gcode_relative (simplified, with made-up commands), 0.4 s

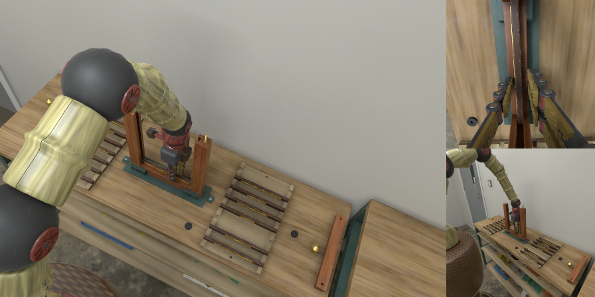R 584 3 62, 0 0 -100, 100 1 0, 24. Base. Camera 72 -278 1103, 54 15 -83, 42 -90 12

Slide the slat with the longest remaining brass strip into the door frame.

G91 G1 X-0.7 Y0.0 Z0.5 A0.0 B0.0 C0.0 S27.3
